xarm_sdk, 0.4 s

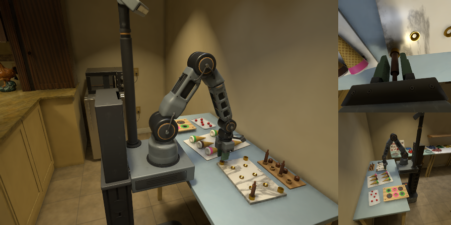R 390 -6 926, 1 0 -100, 2 -100 0, 27. Base. Camera -158 -756 1522, 29 88 -37, 95 -31 1
arm.set_servo_cartesian([390.1, -6.4, 926.1, -179.9, -0.6, 1.0])
arm.set_gripper_position(244)
base.move(0.0, 0.0, 0.0)

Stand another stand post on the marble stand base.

arm.set_servo_cartesian([395.3, -8.1, 978.8, -179.9, -0.7, 0.8])
